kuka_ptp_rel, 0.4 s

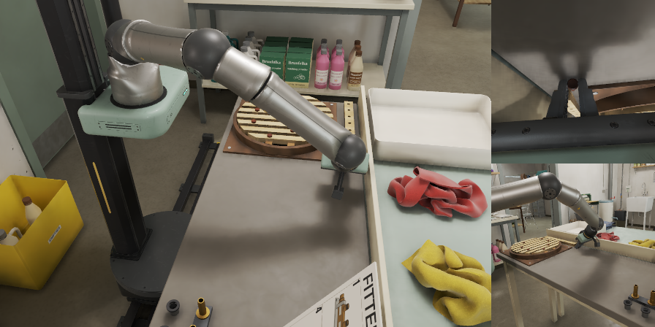R joints 43 73 37 68 5 60 66, 643 -102 17, 5 68 -74, -100 7 0, 13. Torso joints 550. Base. Camera 545 -972 703, -15 77 -62, 98 17 -2

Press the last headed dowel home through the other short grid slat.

PTP_REL {A1 0.35, A2 -2.32, A3 0.26, A4 1.37, A5 0.64, A6 0.62, A7 0.70}
GRIP(0.3)
